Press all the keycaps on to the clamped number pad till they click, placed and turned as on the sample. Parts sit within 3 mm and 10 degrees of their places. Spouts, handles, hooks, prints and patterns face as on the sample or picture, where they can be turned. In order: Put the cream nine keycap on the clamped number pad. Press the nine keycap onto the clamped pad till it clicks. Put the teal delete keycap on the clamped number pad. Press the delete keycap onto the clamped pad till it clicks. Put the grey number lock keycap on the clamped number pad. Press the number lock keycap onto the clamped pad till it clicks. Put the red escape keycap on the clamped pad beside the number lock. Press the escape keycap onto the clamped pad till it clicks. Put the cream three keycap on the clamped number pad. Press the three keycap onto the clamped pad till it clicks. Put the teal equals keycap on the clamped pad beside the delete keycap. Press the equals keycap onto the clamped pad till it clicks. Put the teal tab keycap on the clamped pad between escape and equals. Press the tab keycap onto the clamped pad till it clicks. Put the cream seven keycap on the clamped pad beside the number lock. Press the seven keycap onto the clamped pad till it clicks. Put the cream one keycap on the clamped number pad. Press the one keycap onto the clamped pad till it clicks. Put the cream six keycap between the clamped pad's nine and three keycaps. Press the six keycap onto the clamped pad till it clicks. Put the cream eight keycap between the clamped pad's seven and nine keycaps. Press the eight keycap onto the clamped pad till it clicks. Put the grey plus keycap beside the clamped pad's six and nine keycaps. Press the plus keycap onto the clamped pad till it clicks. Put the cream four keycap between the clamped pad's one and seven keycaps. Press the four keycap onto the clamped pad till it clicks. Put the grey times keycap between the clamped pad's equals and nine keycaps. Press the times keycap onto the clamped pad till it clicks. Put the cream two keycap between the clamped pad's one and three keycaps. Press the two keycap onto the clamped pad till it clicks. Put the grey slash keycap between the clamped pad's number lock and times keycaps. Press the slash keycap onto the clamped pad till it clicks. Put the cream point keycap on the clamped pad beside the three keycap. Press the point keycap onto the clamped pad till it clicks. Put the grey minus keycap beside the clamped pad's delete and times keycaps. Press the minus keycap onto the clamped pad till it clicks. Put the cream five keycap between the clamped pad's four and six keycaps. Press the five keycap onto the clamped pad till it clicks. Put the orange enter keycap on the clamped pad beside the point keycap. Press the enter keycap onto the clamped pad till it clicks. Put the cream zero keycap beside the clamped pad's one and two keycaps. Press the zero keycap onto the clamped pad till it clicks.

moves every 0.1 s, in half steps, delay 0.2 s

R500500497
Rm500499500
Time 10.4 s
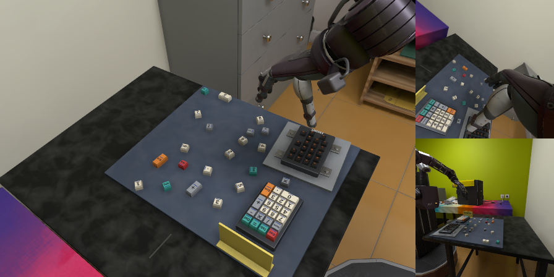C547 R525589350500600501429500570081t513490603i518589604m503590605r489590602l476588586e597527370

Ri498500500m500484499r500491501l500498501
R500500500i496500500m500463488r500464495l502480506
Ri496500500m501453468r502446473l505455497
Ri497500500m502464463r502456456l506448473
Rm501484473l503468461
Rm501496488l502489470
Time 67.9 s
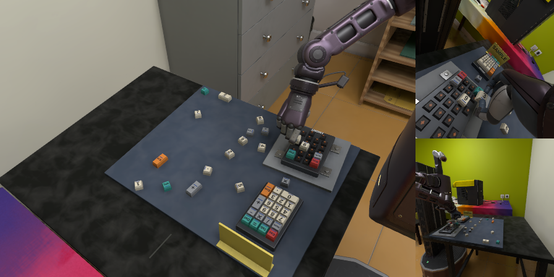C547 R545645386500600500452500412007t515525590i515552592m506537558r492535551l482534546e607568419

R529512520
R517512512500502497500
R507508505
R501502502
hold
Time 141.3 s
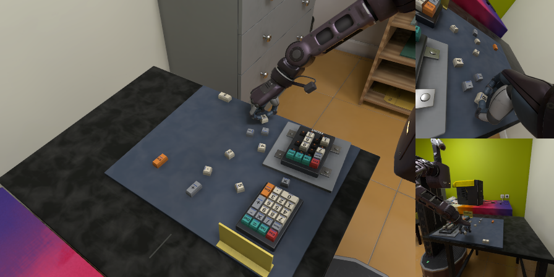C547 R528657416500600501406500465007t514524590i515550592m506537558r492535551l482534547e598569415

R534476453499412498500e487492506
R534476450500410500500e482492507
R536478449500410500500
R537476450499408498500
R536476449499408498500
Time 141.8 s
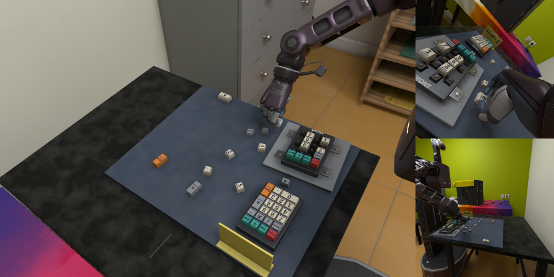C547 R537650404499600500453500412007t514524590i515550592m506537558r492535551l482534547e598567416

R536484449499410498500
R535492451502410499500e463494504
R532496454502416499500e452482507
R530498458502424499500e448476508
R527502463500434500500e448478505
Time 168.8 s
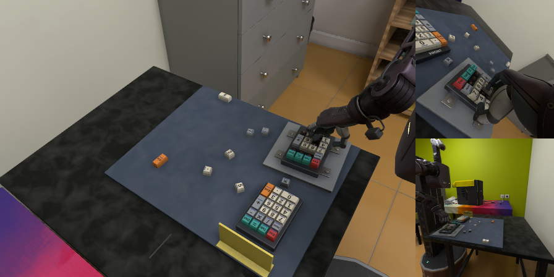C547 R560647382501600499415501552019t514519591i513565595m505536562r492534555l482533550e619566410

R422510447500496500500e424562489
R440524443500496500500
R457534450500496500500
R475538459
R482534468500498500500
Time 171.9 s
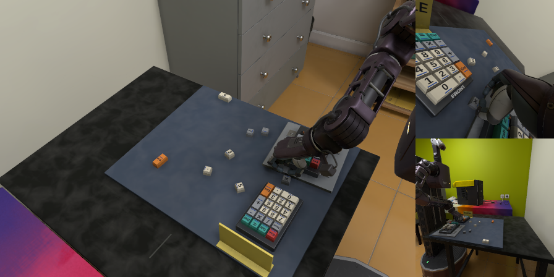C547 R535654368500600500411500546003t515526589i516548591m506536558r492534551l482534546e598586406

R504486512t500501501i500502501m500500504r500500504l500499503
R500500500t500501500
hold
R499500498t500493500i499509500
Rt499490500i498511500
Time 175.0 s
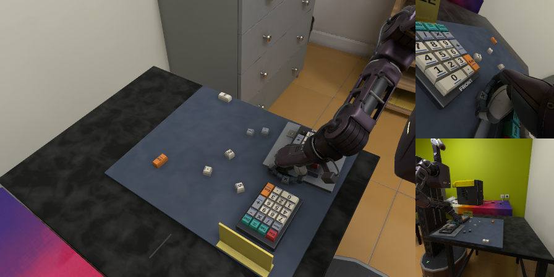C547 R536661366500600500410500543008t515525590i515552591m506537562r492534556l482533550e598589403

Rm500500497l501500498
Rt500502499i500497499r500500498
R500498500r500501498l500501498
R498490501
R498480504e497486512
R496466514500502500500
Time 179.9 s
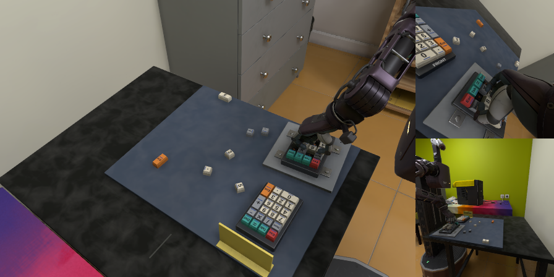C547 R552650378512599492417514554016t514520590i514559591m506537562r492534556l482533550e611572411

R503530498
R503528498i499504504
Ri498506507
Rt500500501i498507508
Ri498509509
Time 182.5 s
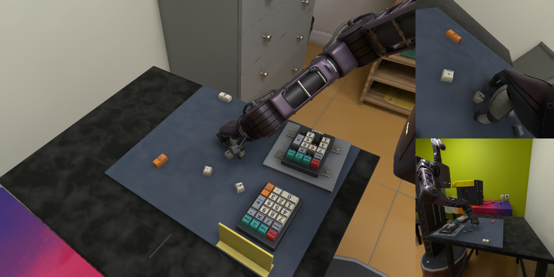C547 R503658388501600500439501579016t514520591i514560592m506537562r492534556l482533550e574591401

hold
R499500498
R499502498t500504500i500494500
R499508498t500510500i501489500e496498501
R502514499t500507500i500494500
Rt500501499i500499499m500500499r500500499l500500499
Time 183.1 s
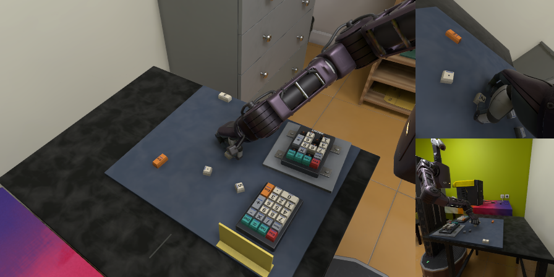C547 R503659388500600500440500580013t514521591i514557592m506537562r492534556l482533550e574591400

Rt500500499i500500499m500500498r500500498l500500498
Rm500500497r500500497
Ri500498499l501500498
Rt501501499m500500498r500500498l501501498
Rm500500498r500501498
Ri500498500
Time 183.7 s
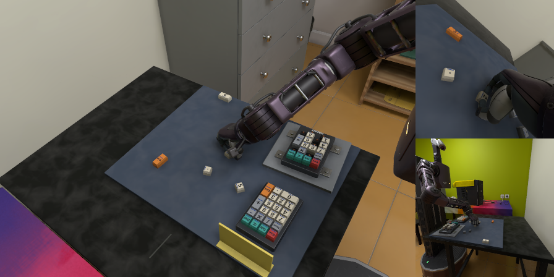C547 R503661388500600500439500580007t514525590i515552591m506537559r492534553l482533548e573591400

hold
Rt500502500
hold
R500500497500498500500
R504492499500492500500
R510484500499484498500
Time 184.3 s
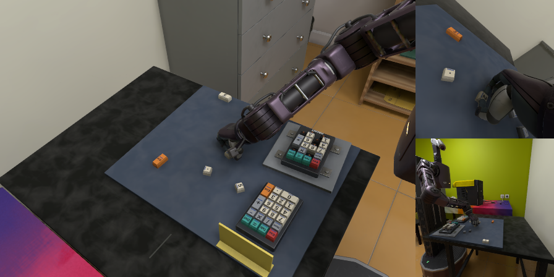C547 R503661388500600500439500580006t515525590i515552591m506537557r492535551l483534546e573591400

R516478500498470497500
R523478500495456494500
R531480501493440491500
R538480500490426487500e535434547
R543480499493418485500e526426546
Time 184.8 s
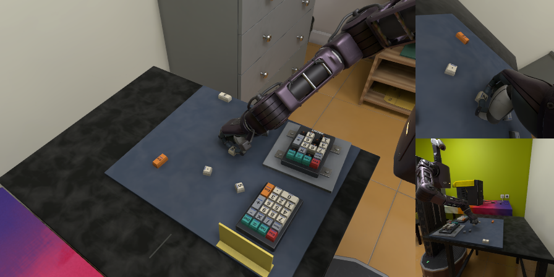C547 R506657388503600498424503565006t515526590i515552591m506537557r492535551l483534546e578586405

R547480498494412487500e518424542
R550482499497410490500e510426535
R550480499499410493500
R549482497500408497500
R549484497498410501500
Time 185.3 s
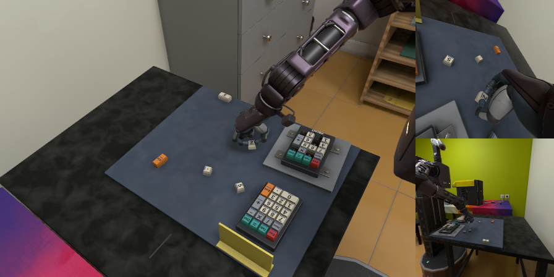C547 R518652389516599501401516496006t515526590i515552591m506537557r492535551l483534546e584569416

R541486500497426502500
R531488504498442501500e462438507
R527492504501452502500e497480502
R530492499498446501500e540516502
R543488496494428502500e566538499
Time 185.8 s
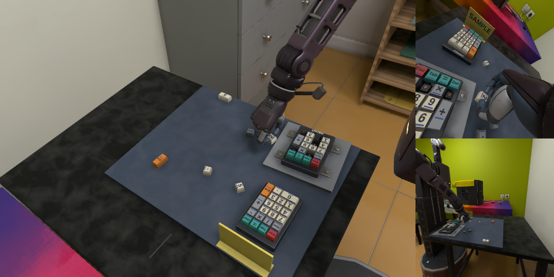C547 R530648389511599510428515432006t515526590i515552591m506537557r492535551l483534546e578550420

R550486499491414505500t499502499i500497499e553534496
R552488502490408503500
R551494500488406502500
R550498499490408500500
R547502501492410499500e474500500
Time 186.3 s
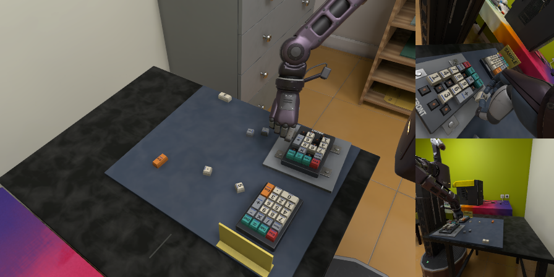C547 R541645389502600509484509402006t514525590i515552591m506537557r492535551l483534546e588556420

R545502502495414497500
R540502502496422495500
R536504500498432497500
R530506499499444498500
R526506500502456499500
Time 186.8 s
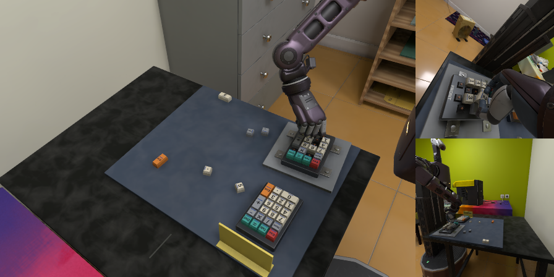C547 R553646390499600501558501419006t514525590i515551591m506537557r492535551l483534546e583557420

R520506499502468499500e486498498
R512508498500478500500
R506506498500486500500
hold
R502500499
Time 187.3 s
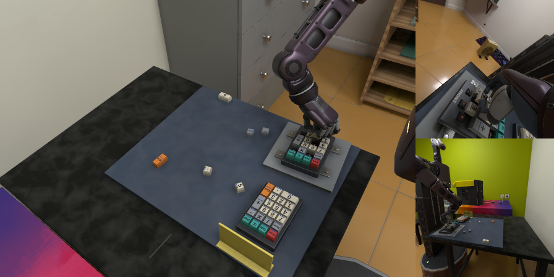C547 R559647390500600500584500446006t514525590i515551591m506537557r492535551l483534546e579557419

hold
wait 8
R502506499500504500500
R501514502500508500500
R500516500500508500500
R499514498m500500501
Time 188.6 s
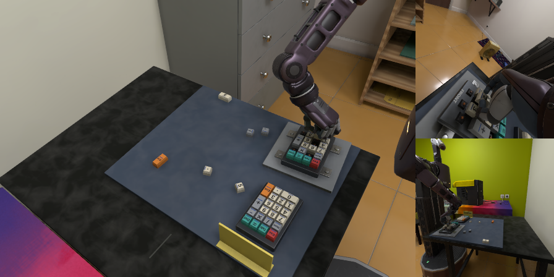C547 R559648390500600500585500447006t514525590i515551591m506537557r492535551l483534546e579558419

Rr500500501l500500501
Rt501502500
hold
R502500499i500498499
hold
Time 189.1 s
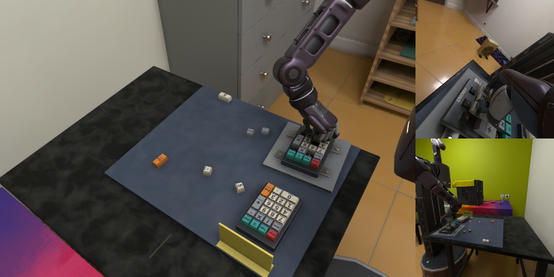C547 R559651390500600500583500444006t514525591i515551591m506537558r492535552l482534547e579559419

hold
Rt500501500i500499500
R499500498t500499500i500500501
Rt500497500i500502500
Rt499495500i499505500
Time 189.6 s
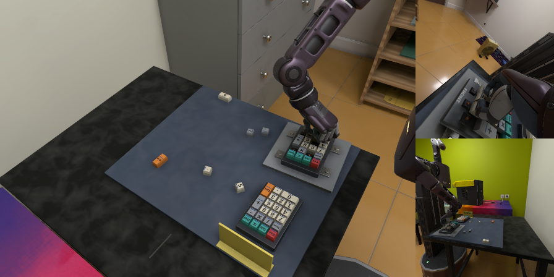C547 R560651390500600500583500444006t514525591i515551591m506537558r492535552l482534547e579559419

R500494497t500495500i499509500m500500502r500500501l500500501
R500490497i499507500m500500503r500500502
R497486500504500505500r500499502l500500501
R491486502509500511500i500501500m499500502r500500502l500500501
R479490506512500516500r500500501
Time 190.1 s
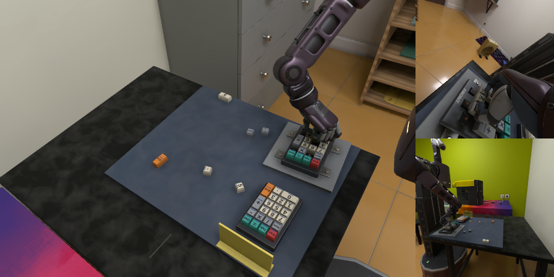C547 R560650390500600500583500444015t514520591i514559592m506537560r492535553l482534548e579559419

R470496511511500517500
R476498509507500512500m500500501l500499501
Rr500499501
hold
hold
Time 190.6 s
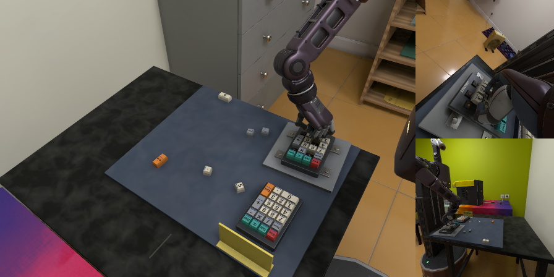C547 R554648392488599508582514445016t514519591i514560592m505537562r492534555l482534549e581556420

R498506501
R497512502
R497516500
R499520498
R500524497
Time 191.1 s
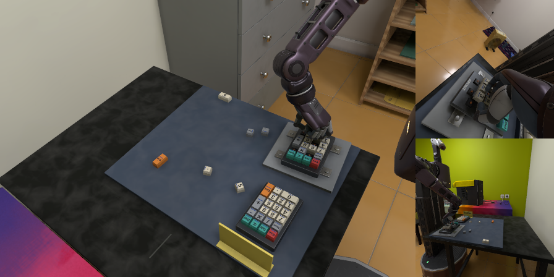C547 R554650393488599508582515445016t514519591i514560592m505537562r492533556l482533550e581557419

R500530500
R498526501i499503504
R497524505i499505507
Ri498507508
Ri498508509
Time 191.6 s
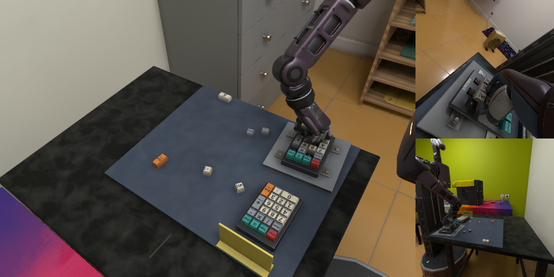C547 R554652392489599507582513444014t514520591i515555586m505537562r492533556l482533550e579559419

R497520505i498509509
R497500505i498510510
R497482505502500503500i497511510
R492478503496504495500
R487480503490512487500
R472486507489524486500i501499498
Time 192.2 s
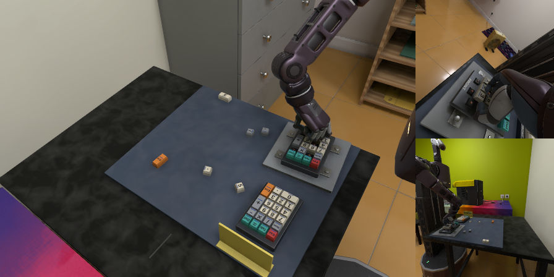C547 R554650393489599507582513444016t514520591i514560594m505537562r492533556l482533550e580558419

R462494513490538487500i502495495
R450502517495552494500i502494495
R438510521499564498500
R430518525500574500500i500498499
R424522527500578500500e481522489
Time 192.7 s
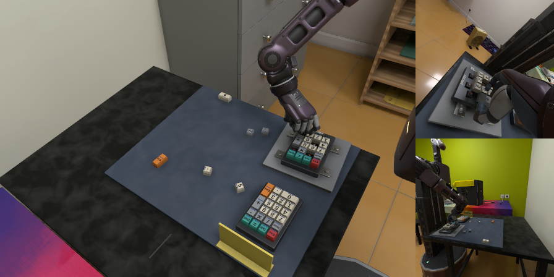C547 R546648396500600500565500424017t514519591i514561593m505537562r492533556l482533550e576559418

R427522527501578502500
R433522522501570502500
R444520519501560502500
R452520517501550502500
R463520514501542502500
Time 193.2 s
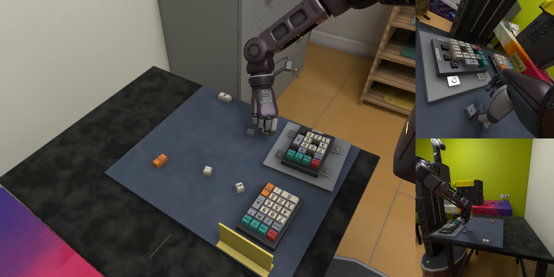C547 R528653402501600500503500400016t514520591i514559592m505537562r492533556l482533550e572566415

R471518508501532502500
R481514505501520502500
R488508502500512500500
R496504498
hold
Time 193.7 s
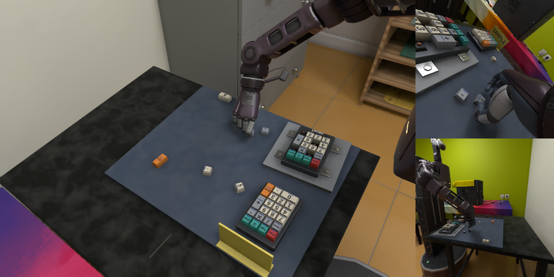C547 R518658406500600500469500405016t514520591i514559592m505537562r492533556l482533550e570571413

hold
hold
R500506500t500510499i501490500
R500514500t500502499i500498499m500500499r500500499
R502512499t500502500i500496500m500499500r499500500
Rt500501500
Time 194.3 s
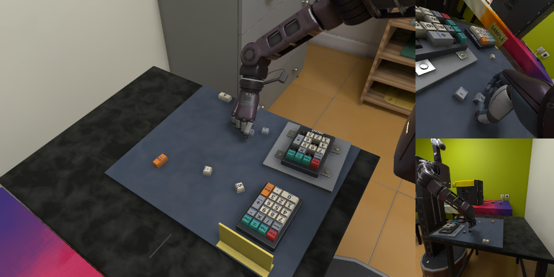C547 R518659406500600500466500406013t514521591i514557592m505537562r492533556l482533550e569573412

Rt500499499i501496499m500500499r500501499l500500499
Rt500501500i500496500m500501500r500501500l500500501
Rt500503500i500496500
Ri500497501m500500501r500500501
Rt500499500i500499500
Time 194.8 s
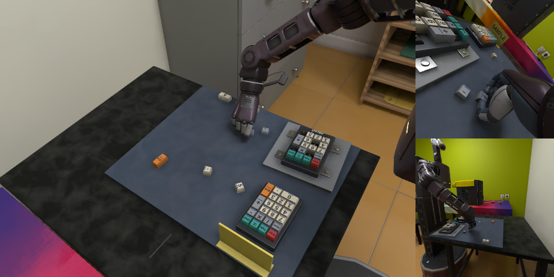C547 R518661406500600499467500406008t514524590i515552591m505536561r492534555l482533549e569574411

Rt501501498i501497498m500500499r500500499l501500499
Rm500500497r500500497l501500498
Rt500503499
R500498497501498502500i500497499m500500497l500500498e497492502
R503490495501494502500r500500498l500500498
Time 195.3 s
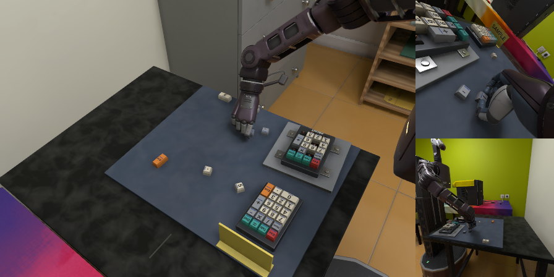C547 R518661406500600500467500406007t515524590i515551591m505537560r492534554l482533549e569574411

R510480490500490500500m500500498
R519468482502478499500r500501498l500501499
R530462474500466500500
R543462461500450500500
R557468450499436498500
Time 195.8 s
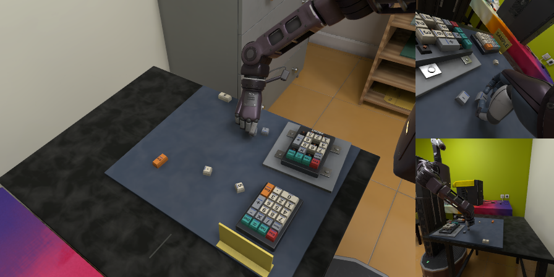C547 R520656404500600500478500402007t514525591i515551592m505537557r492534551l482533547e570570413

R567468439499422498500e507468512
R575466433500414500500e502466512
R574470436500416500500e496470508
R568480441499424498500
R559490448500434497500
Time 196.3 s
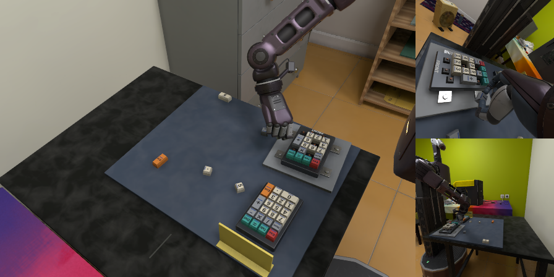C547 R537647390499600500541501409007t514525591i515551592m505537557r492535551l482534547e573561417

R548498457500444497500
R538504465499454498500
R527508473500466500500
R519510482500478500500
R511508488499488498500
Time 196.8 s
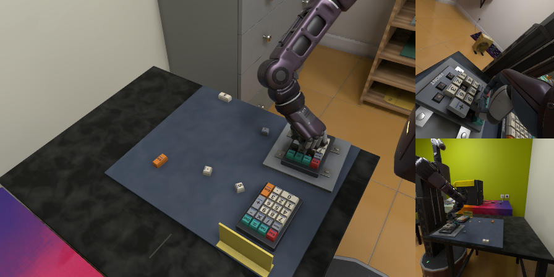C547 R550646379500600500581500442007t514525591i515551592m505537557r492535551l482534547e571559417

hold
R500502497
hold
hold
hold
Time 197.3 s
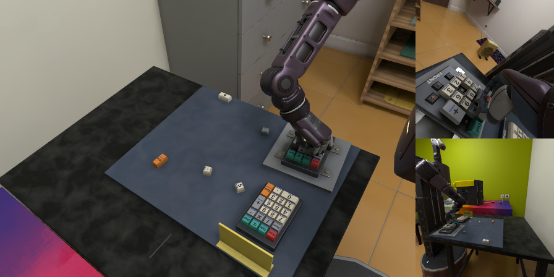C547 R552648377500600500586500448007t514525591i515551592m505537557r492535551l482534547e569561416

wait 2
R500506500501502502500
R500514500501504502500t500502499e496504498
R500516500
R499514498m500500501r500500501
hold
R500502497i500498499
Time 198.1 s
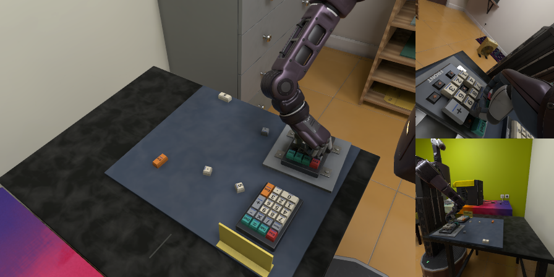C547 R552650377500600500585500447007t514525591i515551592m505537557r492535551l482534547e569562416

hold
hold
Rt500501500i500499500
R502500499t500499500i500499500
Rt500498500i500502500
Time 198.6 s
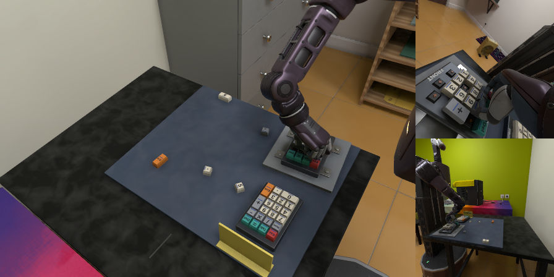C547 R552651377500600500585500447006t514525591i515551592m505537558r492535552l482534547e568562416

Rt500495500i500505500
R499496498t499493501i499509500m500500501r500500501l500500501
R499490498t500497500m500500503r500500502l500499502
R496486501504500505500m500500503
R491486502507500509500m500500503r500500502l500499502
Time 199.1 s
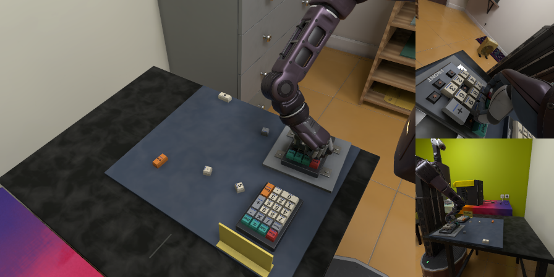C547 R552651377500600500585500447016t514519591i514557592m505537559r492535552l482534547e569562416

R479490506510500515500
R470494511512500518500
R478498507r500499501
R490500503
R497500500501500502500
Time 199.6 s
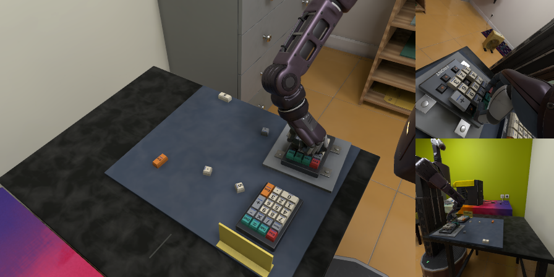C547 R547648379488599507584514447016t514519591i514560592m505536562r492535555l482533550e570559417

hold
hold
R498504501
R496510501
R497516500
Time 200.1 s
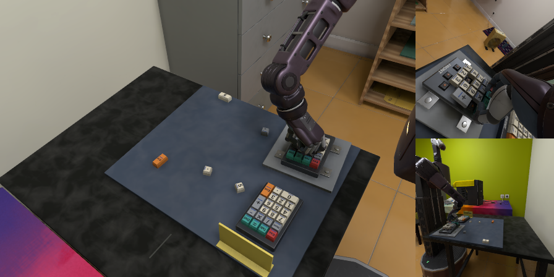C547 R546648380487599508584515447016t514519591i514560592m505536562r492534555l482533550e570559417

R500520497
R500524497
R500530500
R497528502
Ri499505506
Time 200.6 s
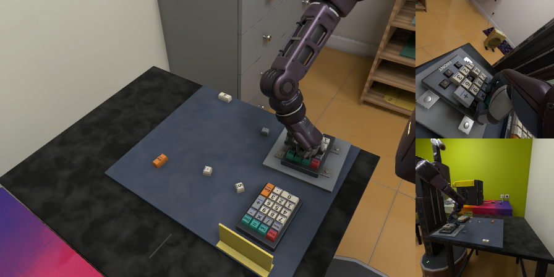C547 R546652379488599508584514447015t514519591i515557587m505536562r492534555l482533550e569561416

Ri498506508
hold
R495520504i498507510
R495500504i498508510
R494482505501502504500i498510510e502482506
R487478503496506495500i498509507
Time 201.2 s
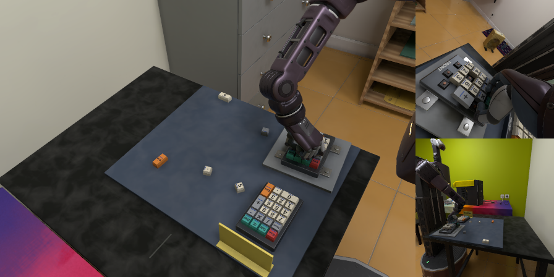C547 R547652379490599507584512447014t514520591i515556587m505536562r492534555l482533550e568562416

R480478498492512486500
R459484494489524486500i500498497
R441494493490538487500i501495495
R417506492494552492500i501495495
R403514490499562498500
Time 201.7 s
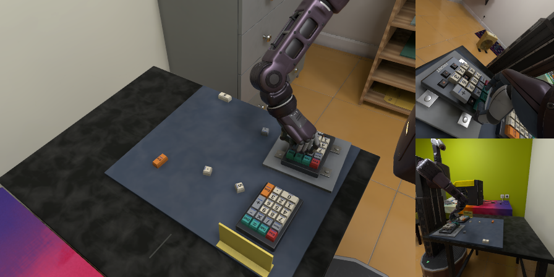C547 R542647380497600503579504439018t514519591i513564597m505536562r492534555l482533550e566560416

R388518487501574502500e466524476
R382518487501580502500e462528471
R385520487501576502500e465532469
R394520489501570502500e465528469
R406520491501564502500e469524471
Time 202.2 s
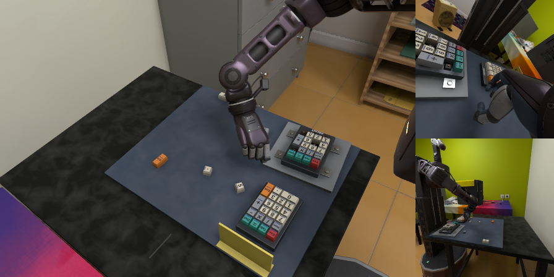C547 R516650377501600500532500405016t514519591i514560592m505536562r492534555l482533550e556567409

R419520491501554502500e471522470
R437520491500542503500
R452520495501532502500
R468516495501522502500
R481512495501514502500
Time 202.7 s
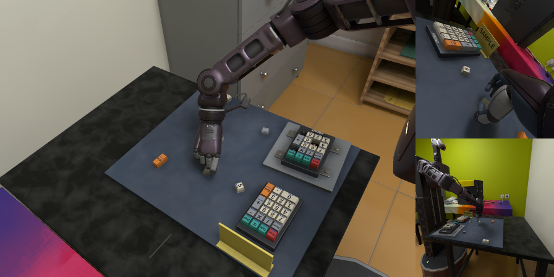C547 R493656375501600499480499402016t514519591i514560592m505536562r492534555l482533550e548574401

hold
R497502500
hold
hold
R500508497t500504500i501494500
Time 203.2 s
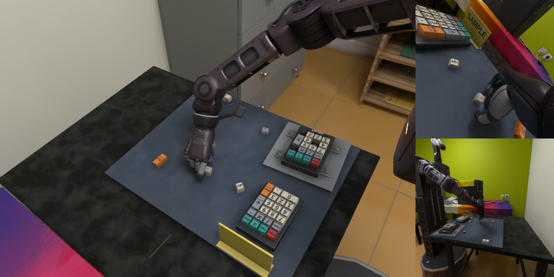C547 R488659374500600500468500405016t514519591i514560592m505536562r492534555l482533550e546576398

R500514497t500510500i501489500
R502512496t500510500i500495500
R500504497i500495500
Rt500497499i501497499
Ri501496498m500500498r500500498l501501499
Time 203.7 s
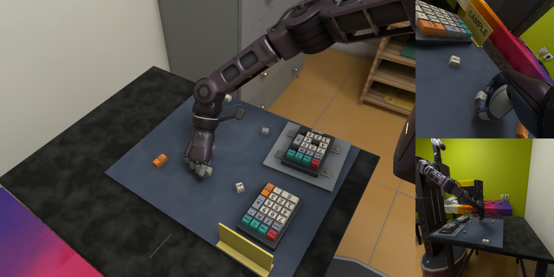C547 R488661374500600500468500405006t514526591i515553592m505536562r492534555l482533550e545578396

Rt500499498i501495498m500500497l501500498
Rr500500497
Rm500500498l500500498
Rt500502499m500500498
Rr500501499
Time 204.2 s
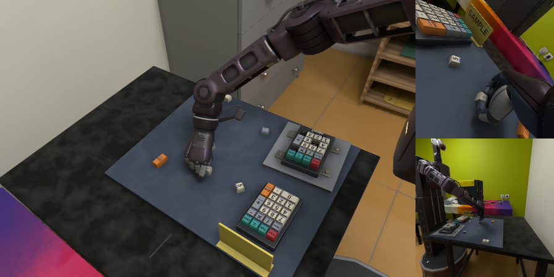C547 R488661374500600500468500405007t514523590i515550591m505537560r492534553l482533548e545578396

Rr500501499
R502498499
R506490498503504500500
R513482497506510498500
R527474496515520493500
R540472496524528489500e502418544
